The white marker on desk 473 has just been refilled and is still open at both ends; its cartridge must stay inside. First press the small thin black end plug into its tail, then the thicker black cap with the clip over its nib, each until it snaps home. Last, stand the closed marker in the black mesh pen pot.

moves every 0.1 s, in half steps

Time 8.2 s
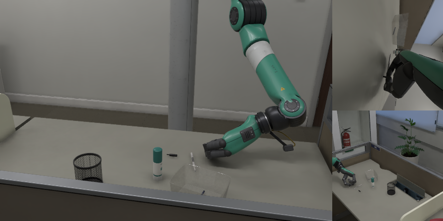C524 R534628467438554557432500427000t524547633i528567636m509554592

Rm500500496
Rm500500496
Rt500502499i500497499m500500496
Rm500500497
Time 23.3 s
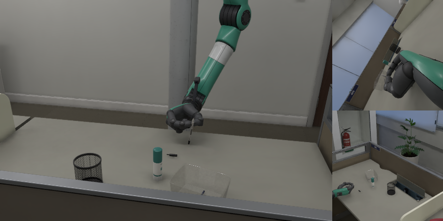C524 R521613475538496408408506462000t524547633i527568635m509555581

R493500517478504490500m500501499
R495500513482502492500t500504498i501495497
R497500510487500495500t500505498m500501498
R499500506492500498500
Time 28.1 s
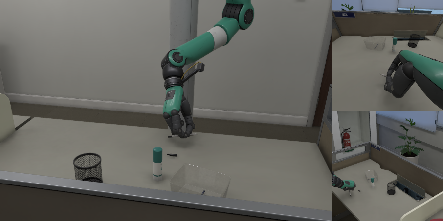C524 R518625481540589479449503414000t523548633i528567635m509556578

R501518498515488530500
R504520498513492529500
R504522498509496524500
R501522498506498517500
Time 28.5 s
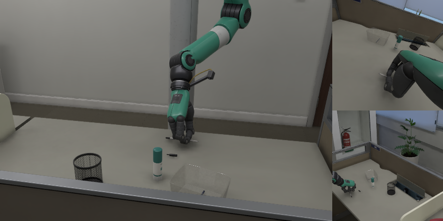C524 R518630481523597490454501411000t523548633i528567635m509556578

R502522501504498509500
R500518500
R500510500
hold
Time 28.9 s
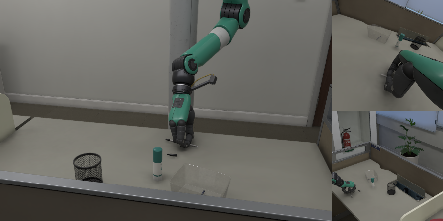C524 R518633481520598491454501411000t524548633i528567635m509556578

R500502500500500500500
hold
Rt502507497i501494497
Rt501503499i501497499
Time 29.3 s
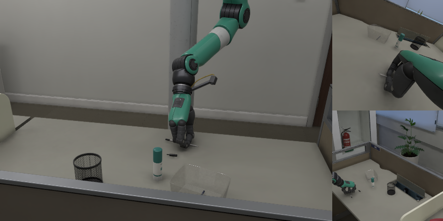C524 R518633481519598491454501411000t524548634i528567635m509556578

Rt500499500i500501500
hold
Rt500498500i500502500
Rt500497500i500503500
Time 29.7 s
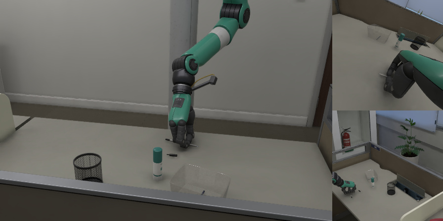C524 R518633481519598491454501411000t524547633i528567634m509556578

Rt500494500i499507500m500500501
Rt500491501i498511501m500499506
Rt500491501i498512502m500499507
Rt501493500i499509502m500500507
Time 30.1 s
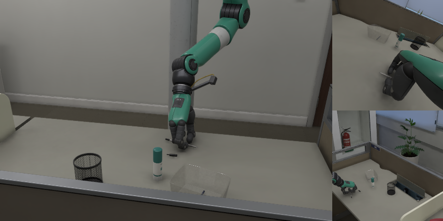C524 R518633481520598491454501411007t524539633i526577635m509555583

Ri500501500m499500507
Rt500499500i500499500m499499508
Rt500502499i500498499
Rt500505499i500497499m500500499
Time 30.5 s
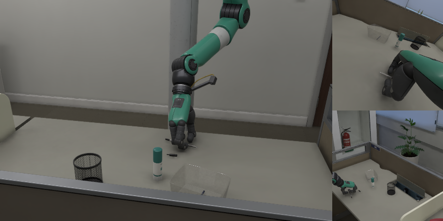C524 R518634481520598491454501411009t524537633i526579635m508554593

Rm501500496
Rt500504499i500497499
R500498500t500504499i500497499m500500496
R499492502t500498501i500501501m500500503
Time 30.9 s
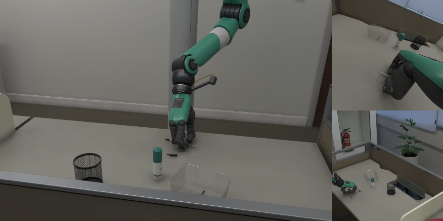C524 R518633481520598491454501411002t524542632i527575634m509554587

R496484502t500498501i500500501m500500505
R482482508t500498501i500502501
R464486514
R451492520
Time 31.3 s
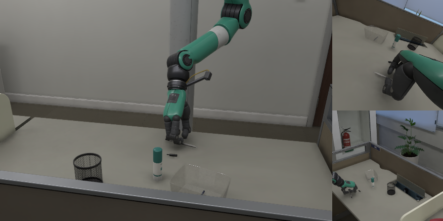C524 R514630482520598491454501411005t524540633i527577635m509554593

R445498523
R451506520
R460512516
R476516509
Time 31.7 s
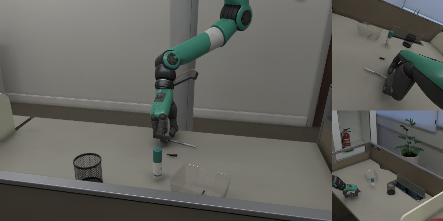C524 R503631487520597491454501411006t524540633i527577635m509554593

R491516504
hold
R500502500
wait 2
Rt500502500i500499500
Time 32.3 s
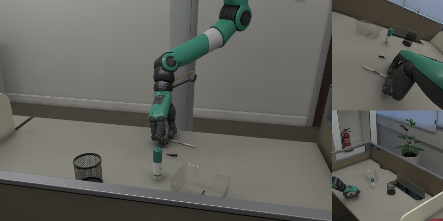C524 R502633488520598491454501411006t524540633i527577635m509554593

Rt500505500i500495500
hold
Rt500504500i501495500
Ri501495500
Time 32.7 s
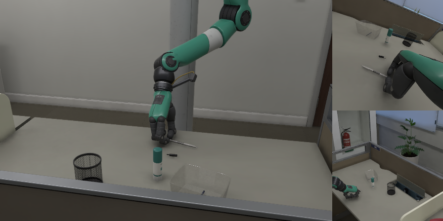C524 R502633487520598491454501411000t525545633i527572635m509554593

Rt500502500
Rt500503500i500495500
Rt500503500i500496500
Rt500504500
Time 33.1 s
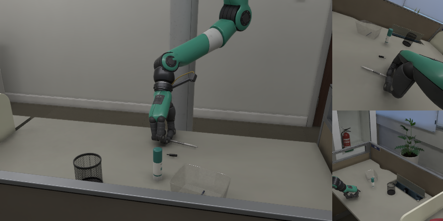C524 R502633487520598491454501411000t524547633i527567636m509554593

Rt500500499i500499499
Rt500502498i501497498m500500497
Rm500500496
Rt501504498i501495498m500499496
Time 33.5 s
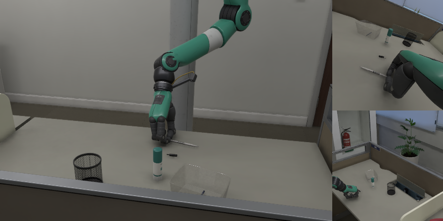C524 R502633488520598491454501411000t524547633i528567635m509554591

Rt501505498m500500496
Ri501495497m500500496
Rt501506498i501494497m500500496
Rt501507497i501494496m500500496
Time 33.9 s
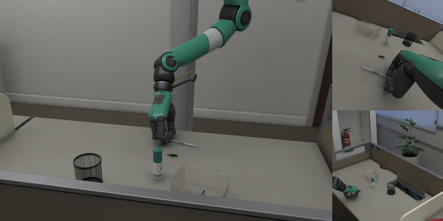C524 R502633487520598491454501411000t525547633i528566636m509554585

Ri501493496m500500496
hold
Rm500501497
R500492500t501508496i502492495
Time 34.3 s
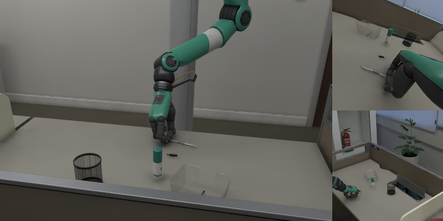C524 R502633487520598491454501411000t524547633i528566636m509554581

R498484499m500501498
R486478489500496500500m500501499
R468476479500490500500
R449480465500486500500
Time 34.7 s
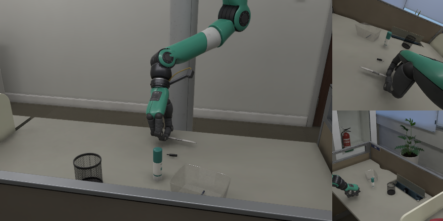C524 R499629485520598492457501410000t525547633i528566636m509556579

R436488455500484500500
R430496449500482500500
R427500450500482500500
R431502452500484500500
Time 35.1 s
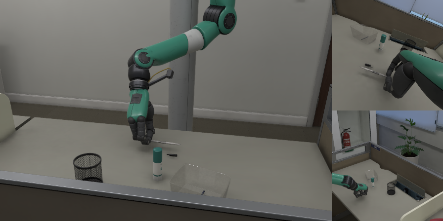C524 R484628475521598494470501405000t525547633i528566636m509556579

R438506456500486500500
R456514469500490500500
R473520482500494500500
R489520491
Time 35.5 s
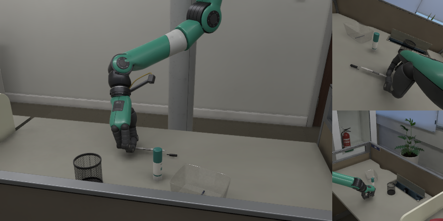C524 R473631468522597496478502403000t525547633i528566636m509556579

R495516497
R498510499
hold
R502500501
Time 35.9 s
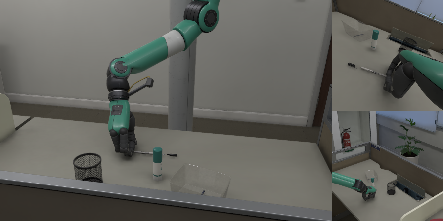C524 R473633468522597496478501403000t525547633i528566636m509556579

hold
hold
hold
R506500501
R512500500
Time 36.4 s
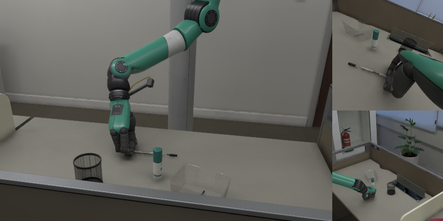C524 R473633468522598496478501403000t525547633i528566636m509556579

R514500499501500503500
R514500499
R517500498500500500500
R515500497
